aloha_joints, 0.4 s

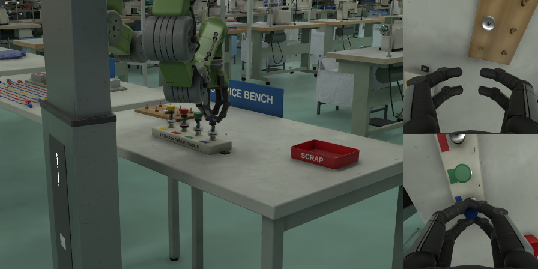R joints -45 -29 62 83 113 156 158, 315 39 921, 0 0 -100, 100 1 0, 0, tips 19 -6 147, 18 1 143, -18 8 147, -18 1 144. L joints 32 -30 84 53 52 -137 -136, 402 396 929, 0 0 -100, 91 42 0, 28, tips 18 22 130, 18 -22 131, -18 -21 130, -18 22 130. Torso joints 754. Base. Camera -567 -1415 1313, 49 84 -25, 86 -50 0
[0.556, -0.518, 1.464, 0.927, 0.905, -2.387, -2.365, 0.22, 0.018, 0.022, 0.130, 0.018, -0.022, 0.131, -0.018, -0.021, 0.130, -0.018, 0.022, 0.130, -0.792, -0.505, 1.080, 1.450, 1.972, 2.722, 2.751, 0.00, 0.019, -0.006, 0.147, 0.018, 0.001, 0.143, -0.018, 0.008, 0.147, -0.018, 0.001, 0.144, 0.754, 0.000, 0.000, 0.000]

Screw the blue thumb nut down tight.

[0.556, -0.520, 1.465, 0.928, 0.905, -2.387, -2.366, 0.22, 0.018, 0.023, 0.131, 0.018, -0.022, 0.131, -0.018, -0.021, 0.130, -0.018, 0.022, 0.130, -0.793, -0.515, 1.102, 1.442, 1.957, 2.739, 2.747, 0.03, 0.018, -0.017, 0.147, 0.018, 0.017, 0.146, -0.018, 0.016, 0.146, -0.018, -0.016, 0.146, 0.754, 0.000, 0.000, 0.000]
